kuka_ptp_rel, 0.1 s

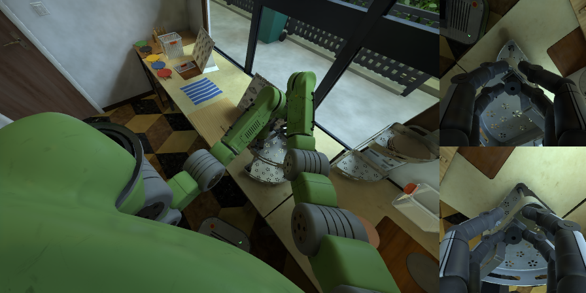R joints -17 50 15 44 126 140 -140, 653 -20 320, 0 0 -100, 22 -97 0, 22, tips 18 -18 147, 18 20 146, -18 20 147, -18 -19 147. L joints -19 -6 87 30 122 145 -19, 510 54 322, -1 0 -100, 94 35 -1, 11, tips 18 14 146, 18 -13 146, -18 -18 148, -18 18 148. Torso joints 829. Base. Camera 97 31 901, 47 24 -85, 45 -89 0

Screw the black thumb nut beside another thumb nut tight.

R: PTP_REL {A1 -0.01, A2 0.08, A3 -0.09, A4 -0.06, A5 0.17, A6 -0.24, A7 -0.37}
R: GRIP(14.8)
R: SET_thumb({thumb_x 0.0, thumb_y 1.4, thumb_z 0.0})
R: SET_index({index_x 0.0, index_y -1.5, index_z 0.0})
R: SET_middle({middle_x 0.0, middle_y 2.1, middle_z -0.2})
R: SET_ring({ring_x 0.0, ring_y -0.9, ring_z -0.3})
L: PTP_REL {A1 0.07, A2 0.21, A3 0.01, A4 -0.32, A5 0.09, A6 0.02, A7 -0.77}
L: GRIP(28.0)
L: SET_thumb({thumb_x 0.0, thumb_y 1.0, thumb_z -0.2})
L: SET_index({index_x 0.0, index_y -1.2, index_z 0.2})
L: SET_middle({middle_x 0.0, middle_y -2.2, middle_z 0.0})
L: SET_ring({ring_x 0.0, ring_y 2.1, ring_z 0.0})
